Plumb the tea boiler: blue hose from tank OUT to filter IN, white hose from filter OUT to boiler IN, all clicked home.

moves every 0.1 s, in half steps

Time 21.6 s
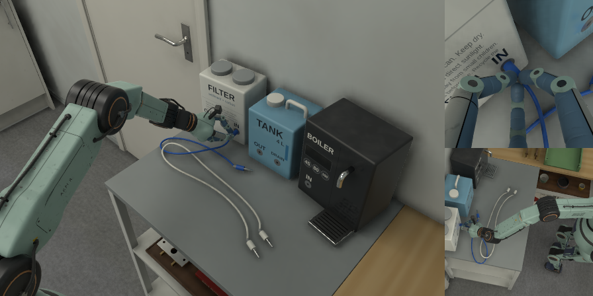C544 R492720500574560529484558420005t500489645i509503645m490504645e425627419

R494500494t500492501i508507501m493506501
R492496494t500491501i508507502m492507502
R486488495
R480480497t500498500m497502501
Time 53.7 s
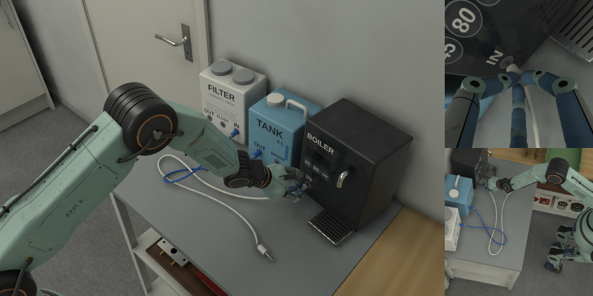C544 R540719439569566531460570441006t500491645i510506646m489506646e455610387

R510500507498500498500
R507500510485500487500
R507502514469498474500
R507506514460498470500
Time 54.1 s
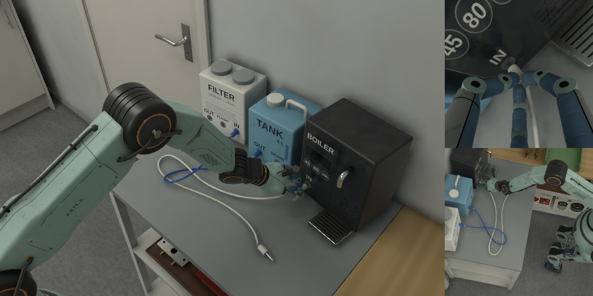C544 R540719440574563524466566433006t500493644i510508646m490507646e454612390

R507506512458500468500
R507506512460500468500
R507508512460500466500
R509508511460500466500
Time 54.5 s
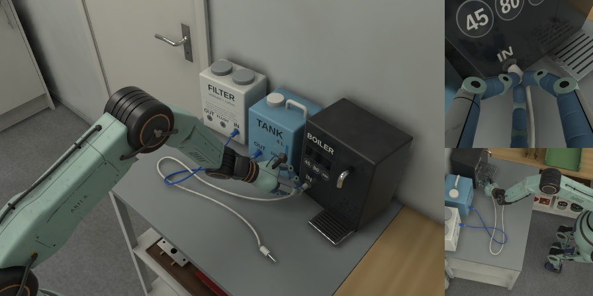C544 R540720441587548507479550416006t500493644i510508646m490507646e451621398

R509508511458500468500
R509510511458498468500m506495497
R511508511463498472500
R514502509492500492500
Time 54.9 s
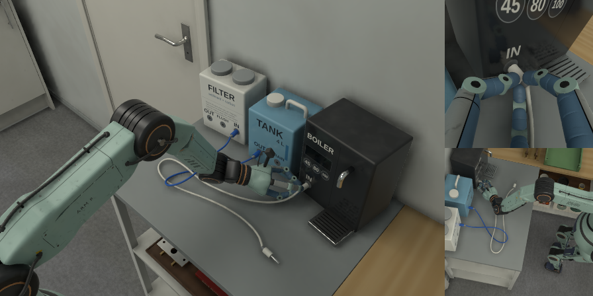C544 R540721442596528496488526404006t500493644i510508646m490507646e450633405

R516498507525500515500
R518494503539498528500
R516494503542498530500
R518494503542500532500
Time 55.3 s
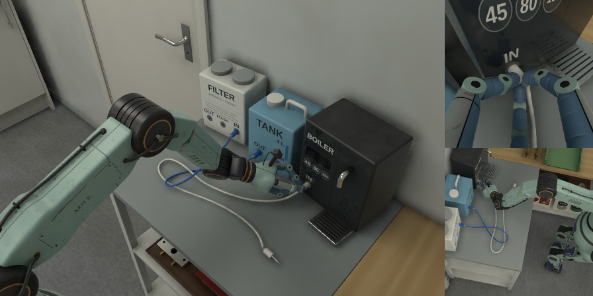C544 R541720443590543504482545412006t500493644i511508646m490507646e451625401

R518494505542500532500
R520496503542500530500
R520498505540498530500
R518500507525498519500
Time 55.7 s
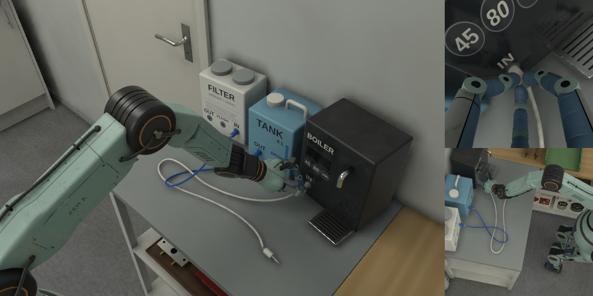C544 R542719442578560519469563429007t500493644i511508645m490510646e454616393

hold
hold
R506504502
R496504496
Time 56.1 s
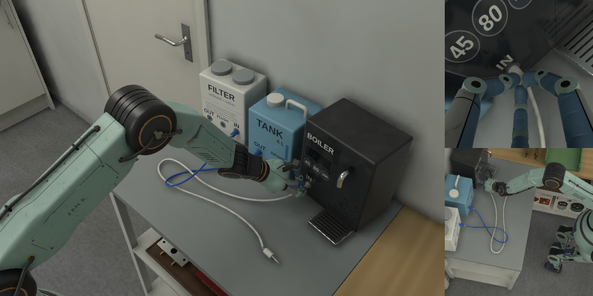C544 R542719442576561521467564431007t500493644i510508645m489510647e454614392

R492504494m507493496
R490502493i494497498m507496497
R494500494m506499498
Rm505498498
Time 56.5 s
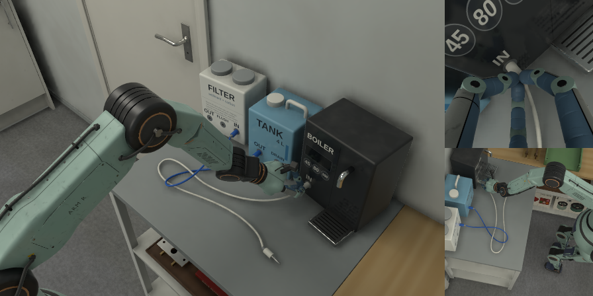C544 R541719441576561522468565431002t500492645i509503645m491504645e454613391

Ri495499498
Ri495499498
hold
R498502498t500499500i498501499m502501499
R496500496t500493501i504505501m496505501
R492498496t500489501i508507501m492507501
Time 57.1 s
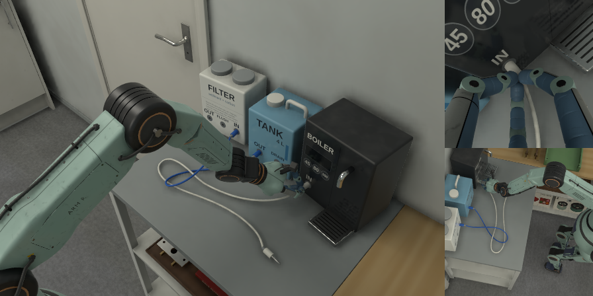C544 R541719441576561522468565431003t500490645i509503645m491503645e454613391

R492496496i509508502m491508502
R490492497t500494501i506504501m492508502
R488488499m494506501
R484482499m498502500
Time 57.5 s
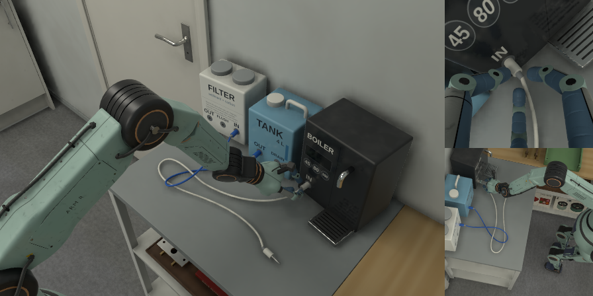C544 R538718440576561522468565431026t500480647i518510647m481512647e452611390

R476480495m500499500
R472478492m502498500
R472478492
R484486495
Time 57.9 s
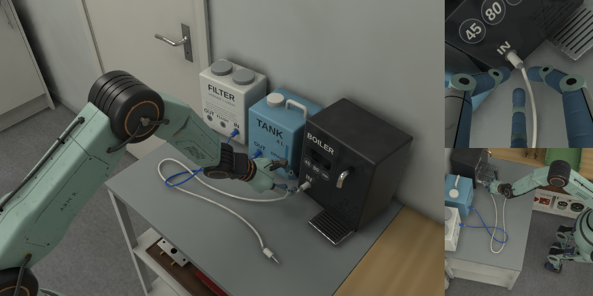C544 R533713438576561522468565431025t500479647i518510647m482511647e449605389

hold
hold
hold
hold
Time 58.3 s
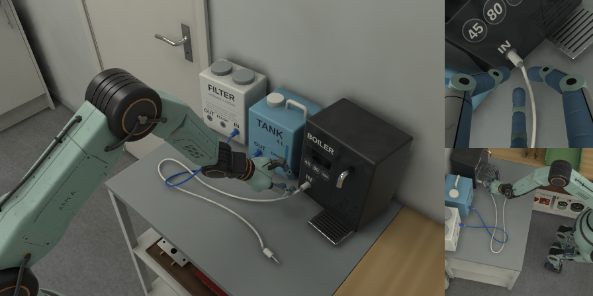C544 R532713438576561522468565431025t500479647i518510647m482510647e449604389

R495502490504512498500
R489504479508524498500
R483504473510532497500
R482502469512540497500
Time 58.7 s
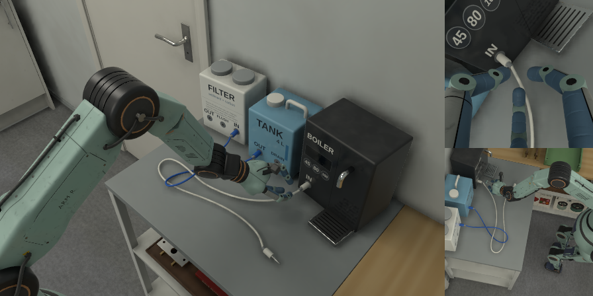C544 R530713433580559511457570443025t500479647i518510647m482510647e447604391

R478504463514546497500
R476504461516548495500
R476504461514548495500
R476504461514548497500
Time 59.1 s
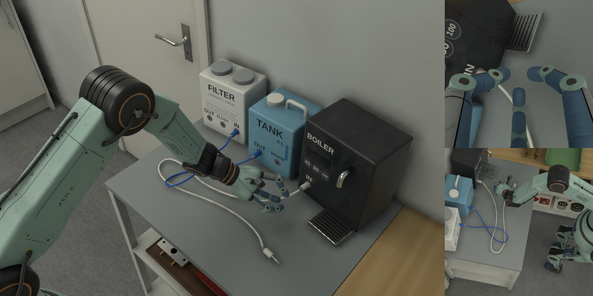C544 R525714424582556489443577470025t500479647i518510647m482510647e445605394

R476502463516548497500
R476502463516548497500
R476506465514548499500
R478508467514550499500
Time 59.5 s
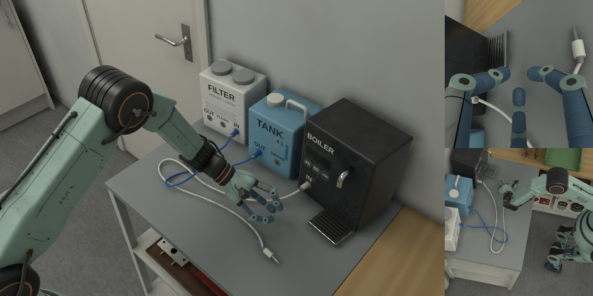C544 R520714416576557470439579497025t500479647i518510647m482510647e443607396

R480510469516550499500
R482514469518548501500
R482518471518548501500
R483518473516548501500
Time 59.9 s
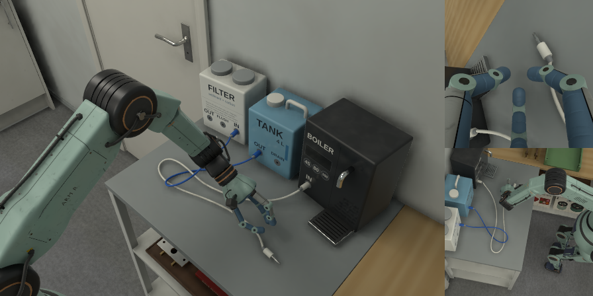C544 R515718408560563451446577533025t500479647i518510647m482510647e445609397

R485518477514546501500
R487518481514540501500
R491514483512532501500
R493510488508524500500
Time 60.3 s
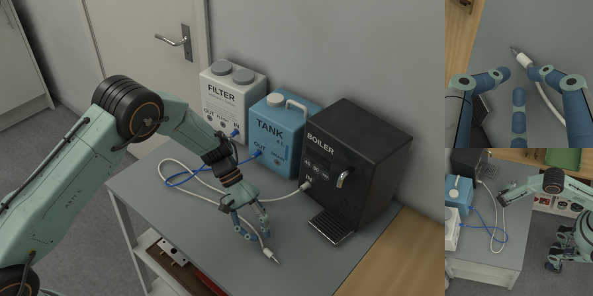C544 R512721404546568443456573552025t500479647i518510647m482510647e447612397

R496506494504514500500
hold
hold
hold
R507508488500496500500
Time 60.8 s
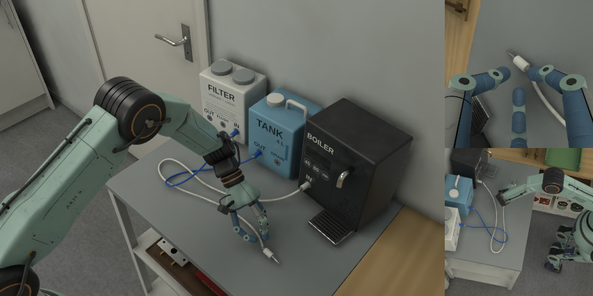C544 R511722403542569442460572556025t500479647i518510647m482510647e448613397

R513518477500492500500
R516524471500490500500
R515522473500490500500
R511522481
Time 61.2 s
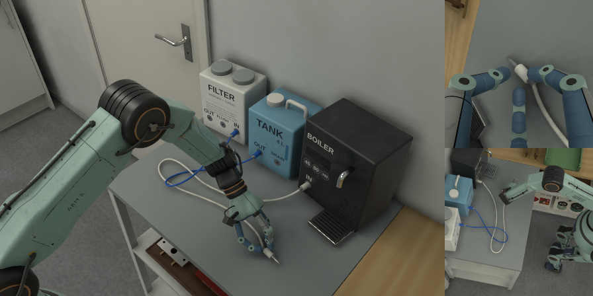C544 R514726398546569444456572554025t500479647i518510647m482510647e451614395

R509522488
R504518494
R502512498
R500508500
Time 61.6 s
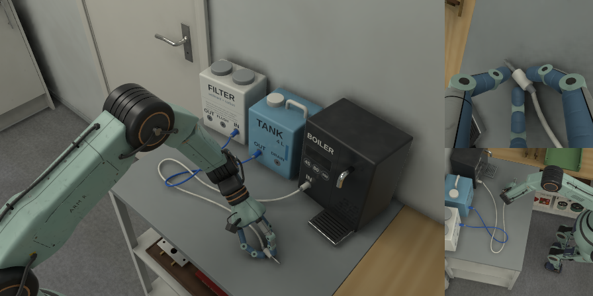C544 R516730396547569445456572553023t500479647i518508646m483508646e452616395

Ri500503501m499503501
Rm499504501
Ri501505502m499505501
Rt500505500i496502501m504501501
R500506498i496501501
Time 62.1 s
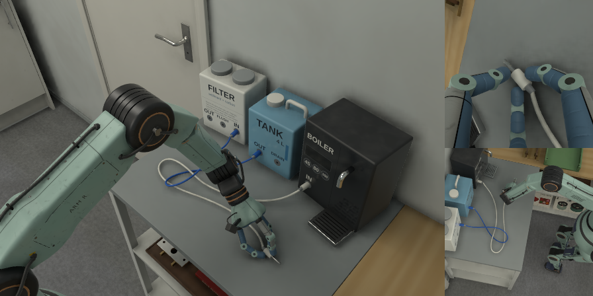C544 R516730396547569445455572553021t500480647i517507646m483507646e452616395

R500508498t500506500i496500501m504500501
Rt500501499i498502500m502502500
Rt500505497i494500497m507499497
R502506498t500509494i488497493m513496493
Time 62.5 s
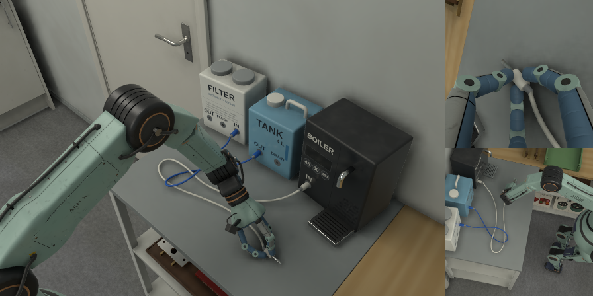C544 R516731396547569445455572553014t500485646i514505646m486505646e452616395

Rt500511495i485495492m515495492
hold
hold
R500496500500498500500t500508496
R500488500
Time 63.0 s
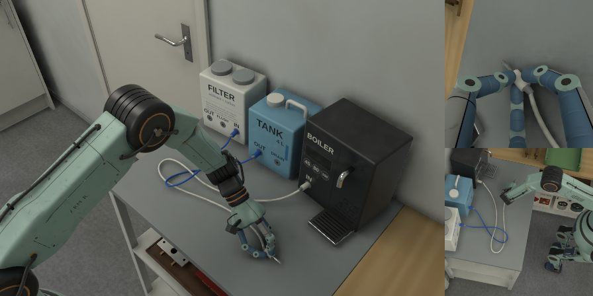C544 R516730396547569445455572553011t500488645i513504645m487504645e452616395

R500482500500500500500m515495492
R500478500i485495492
R500470500t500505498
R500462500m515495492
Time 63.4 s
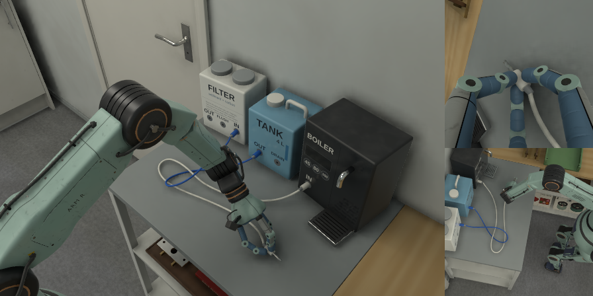C544 R516726396547569445455572553010t500489644i513505645m487504645e451613394

R500458502
R500462502i484496492m516496492
R500478500
hold
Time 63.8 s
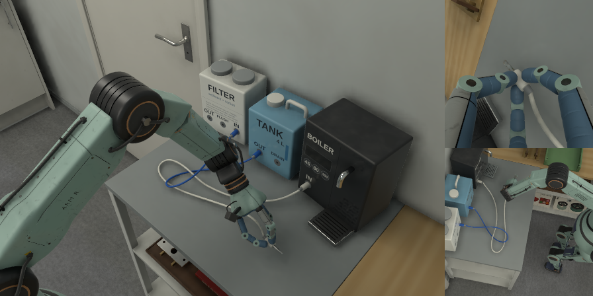C544 R516718396547569445455572553010t500489644i513505645m487505645e449607392

hold
Rt500504498m516495491
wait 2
R496490500496490498500m517496491
R492478502490478495500i483496491
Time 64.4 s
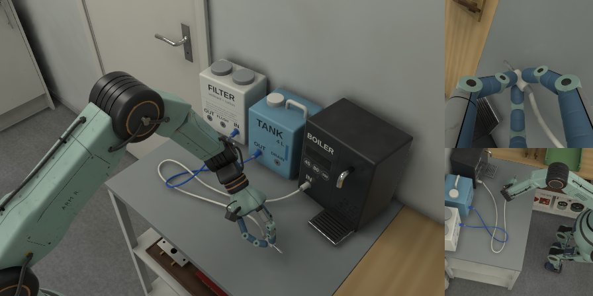C544 R516718396548569445455573552010t500489644i513505645m487505645e448607392

R486466503488468493500
R480462503486462491500
R476460505484458491500
R473460509484456491500
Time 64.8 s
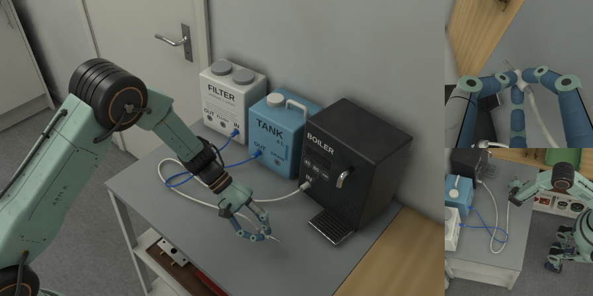C544 R513710397564561453448579532010t500489644i513505645m487505645e442598390

R473460517484454491500t500503498
R475462527486454491500
R474462543489454489500
R473464555491452489500t500503499
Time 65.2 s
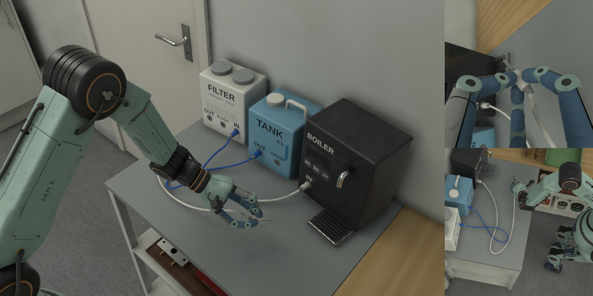C544 R507700404583550476448586502010t500489644i513505645m487505645e435591388

R472466569493452490500m518497491
R472468579495452490500
R471470587496454492500i482496491
R471474589498456492500m518496490
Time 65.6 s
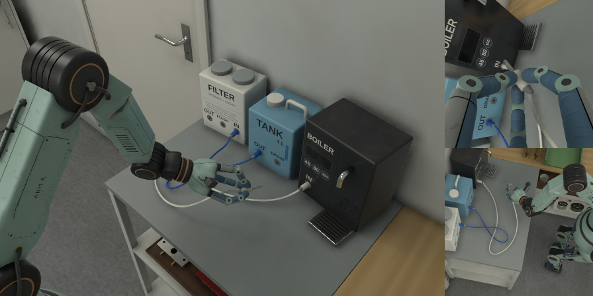C544 R501694419590544501457589483010t500489644i513505645m487506645e429587387

R469480592498458494500i483497491
R467488594498462496500
R465494596498466500500t500502499i482497491
R463502596500470502500
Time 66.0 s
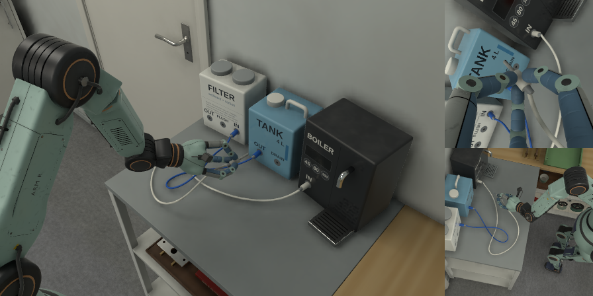C544 R493690443586541529468589469010t500489644i513505645m487506645e425586390

R463508596500476506500
R463514594500480508500
R461518596500482508500
R459520596499482510500
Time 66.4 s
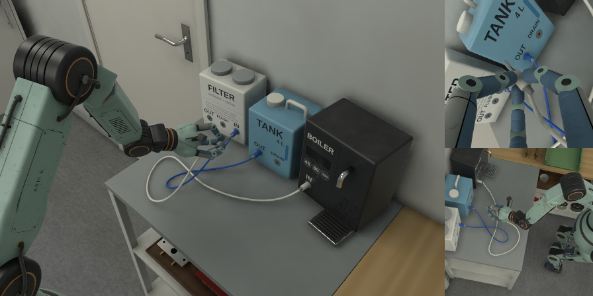C544 R484693464579545542469588463010t500489644i513505645m487506645e422590396

R461524592499482512500m519496490
R461526590499484512500t500501500
R463532590499484514500
R463540590499484516500m518496490
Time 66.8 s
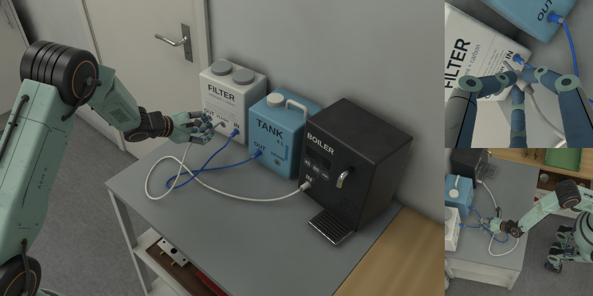C544 R475699485569552550466584458010t500489644i514505645m487506645e420597403

R467546584497486516500
R469550582497486518500
R472550575499488518500m519496489
R474548567499488516500
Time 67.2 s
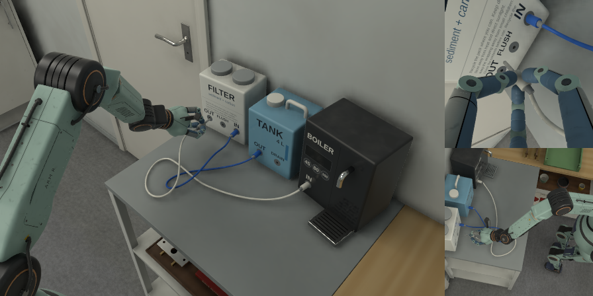C544 R469708501558560555461579453010t500489645i514505645m487506645e419607411

R477540555501490514500m518496490
R482528539501492512500i481498490
R491514522
R498504508
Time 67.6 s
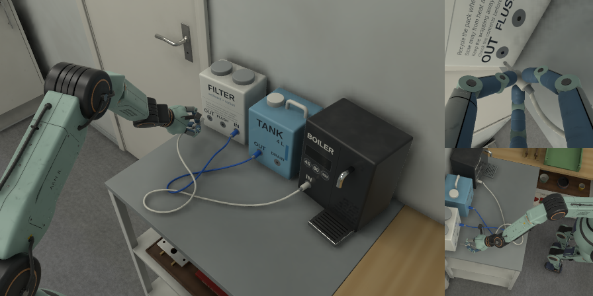C544 R464716512548566558457575450010t500489645i514505645m488506645e419614415

hold
hold
R508508504504504502500t500503498i476496486m521494487
R513516513506506504500t500507497i473494483m524492484
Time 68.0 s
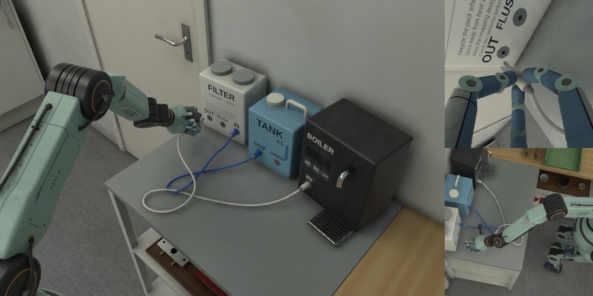C544 R464717512549565558456576452010t500489644i514505645m488506645e420615416

R515518517508508504500i472493482m525492483
R513516517508508504500
R511510515i473494483
R511502513t500505497m525492483
